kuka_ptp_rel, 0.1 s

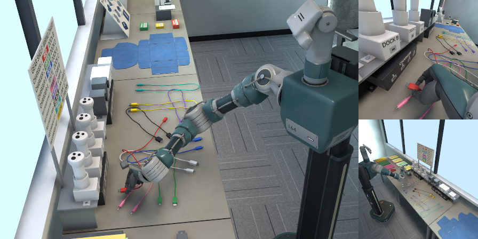R joints 35 43 -44 88 9 -106 148, 562 -390 45, 44 -22 -87, -45 -90 0, 4, tips 16 34 124, 16 60 125, 7 45 63, -10 43 56, -22 42 51. Torso joints 673. Base. Camera 1038 721 1168, -45 -69 -57, -82 58 -5

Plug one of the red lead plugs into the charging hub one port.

PTP_REL {A1 1.13, A2 -1.19, A3 0.01, A4 -3.07, A5 -0.53, A6 0.47, A7 0.10}
GRIP(0.0)
SET_thumb({thumb_x -0.2, thumb_y -3.8, thumb_z 1.4})
SET_index({index_x -0.2, index_y 3.5, index_z 1.5})
